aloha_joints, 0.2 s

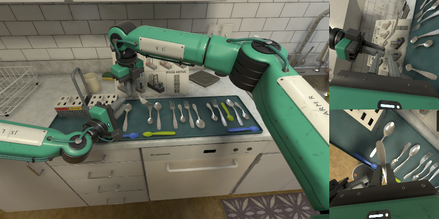R joints 102 1 -92 67 -81 88 19, 651 103 1099, 6 6 -100, 73 -69 1, 12. L joints 106 49 -130 134 -27 -62 -146, 578 125 1093, 90 -45 -2, -4 -4 -100, 22. Torso joints 647. Base. Head -3 41. Camera 140 -3 1445, 75 -4 -66, -6 -100 0
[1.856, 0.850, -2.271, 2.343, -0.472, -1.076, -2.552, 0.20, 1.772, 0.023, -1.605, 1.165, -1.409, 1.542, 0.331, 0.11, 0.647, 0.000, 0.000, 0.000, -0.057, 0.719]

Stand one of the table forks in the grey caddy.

[1.844, 0.797, -2.258, 2.287, -0.500, -1.055, -2.556, 0.20, 1.772, 0.021, -1.607, 1.163, -1.409, 1.542, 0.338, 0.06, 0.648, 0.000, 0.000, 0.000, -0.056, 0.719]
